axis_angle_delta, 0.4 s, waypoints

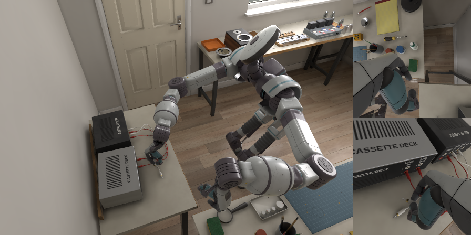R 835 166 66, -13 40 -91, 57 -72 -39, 0, tips 23 45 132, 28 69 135, 9 56 78. L 708 577 331, 34 -61 -72, 41 -59 70, 16, tips 24 -33 133, 25 -84 135, 8 -54 93. Base. Camera 943 1005 1277, -20 -68 -70, -95 32 -4

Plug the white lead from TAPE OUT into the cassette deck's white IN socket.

right position: -1.5 -1.4 0.0; rotation: 0.13 0.29 -0.95 22.7; thumb: 0.4 2.0 -1.2; index: 0.4 -2.1 -1.4; middle: 0.0 0.0 0.0
left position: 0.0 0.0 0.0; gripper: 1.6; thumb: 0.0 0.0 0.0; index: 0.0 -0.1 0.0; middle: 0.0 0.0 0.0
base: 0.0 0.0 0.0
